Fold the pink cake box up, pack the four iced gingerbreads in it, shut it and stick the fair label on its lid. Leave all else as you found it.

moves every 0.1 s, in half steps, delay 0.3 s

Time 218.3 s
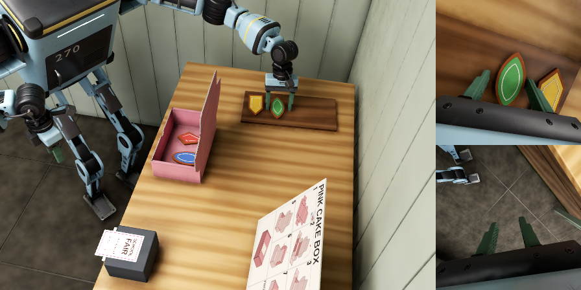C549 R381734451500600500570500429040e305679440 L555766528498597474400500507068e500704596

hold
L500504500502500500495
hold
L500504500500500500495
hold
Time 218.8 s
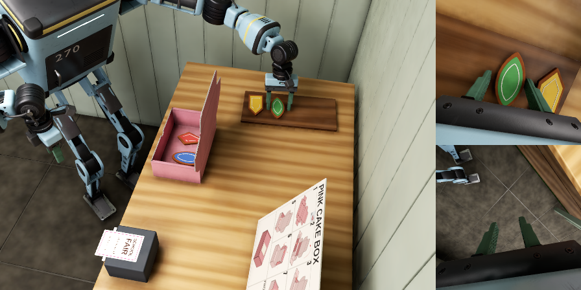C549 R381734451500600500570500429040e305679440 L555766528498596474400500507064e500704596

L502504502500500500495
hold
hold
hold
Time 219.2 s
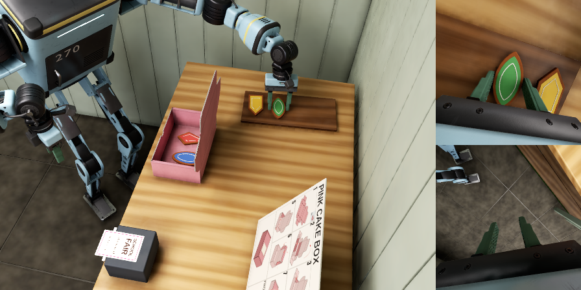C549 R381734451500600500570500429040e305679440 L555766528498597474400500507054e500704596

hold
L501480508500500500505
L501454518
L502424528500498500500e511462541
L497412534500494502500e510456549
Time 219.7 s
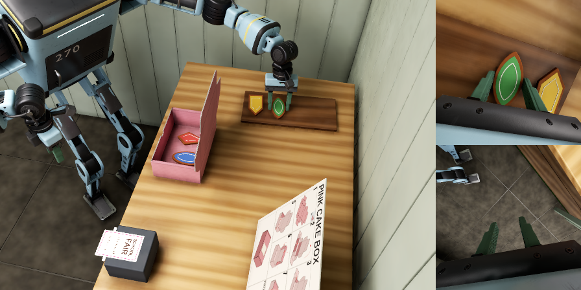C549 R381734451500600500570500429040e305679440 L555766529498597474400500508053e500704596

L480422534502476504500e507464562
L462446529504456504500
L451470522506444506500
L447486516509440507500
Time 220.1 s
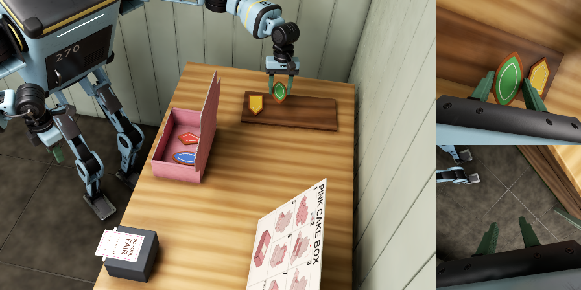C549 R381734451500600500570500429040e305679440 L554750535499597474400500503053e502697605

L443496512509438507500
L443498510506438506500
L443496512506436506500e497492520
L445496514508436505500e499488512
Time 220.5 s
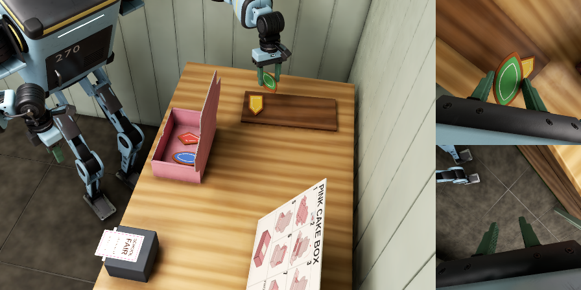C549 R381734451500600500570500429040e305679440 L543744540505598481408497461053e502693617

L445496512509438507500
L441498512507438508500
L431494513507440508500
L419496516509444507500
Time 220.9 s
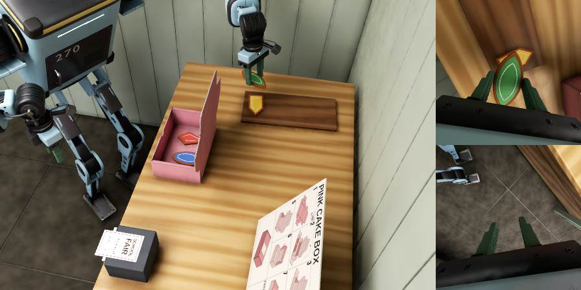C549 R381734451500600500570500429040e305679440 L531743542509599490437497423053e502692622

L405498513507462512500
L392498510505482514500
L388500506505494514500
L389500496503498514500e503498488
